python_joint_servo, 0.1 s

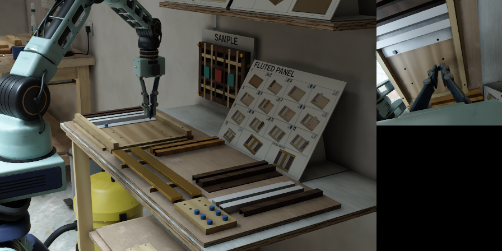R joints -25 38 9 82 -6 61 -54, 515 290 952, -1 -1 -100, 100 -1 -1, 10. Torso joints 339. Base. Camera -220 -1288 1418, 47 83 -29, 87 -49 0
arm.servo_j([-0.440, 0.666, 0.154, 1.433, -0.112, 1.063, -0.947])
arm.gripper.move(0.010)
torso.move(0.339)
base.move(0.000, 0.000, 0.000)

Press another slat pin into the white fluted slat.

arm.servo_j([-0.504, 0.765, 0.158, 1.270, -0.122, 1.120, -0.892])
arm.gripper.move(0.000)
